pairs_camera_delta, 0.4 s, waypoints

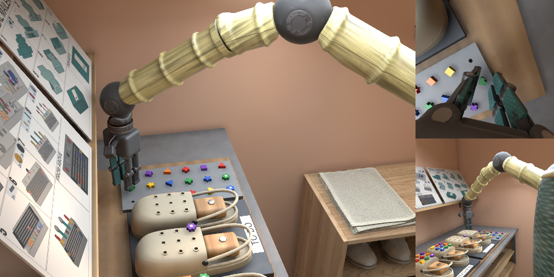R -215 104 1364, 0 85 52, -84 -28 46, 27. Camera 870, 0 -85 -52

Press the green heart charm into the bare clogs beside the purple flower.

position x=-1 y=+3 z=+2 rotation rx=+0.1 ry=-0.7 rz=+0.0
